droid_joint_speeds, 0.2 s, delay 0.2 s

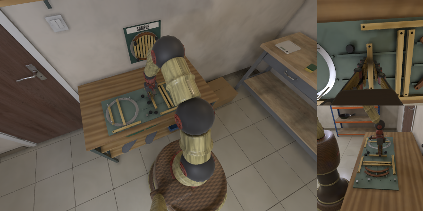R joints 4 31 32 86 0 31 -1, 622 -38 40, 1 0 -100, -4 -100 0, 17. Torso joints 243. Camera 41 163 938, 46 -21 -86, -41 -91 0

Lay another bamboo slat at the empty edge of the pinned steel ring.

[0.00, -0.04, -0.01, 0.02, 0.00, 0.03, 0.00, 0.93, 0.000]
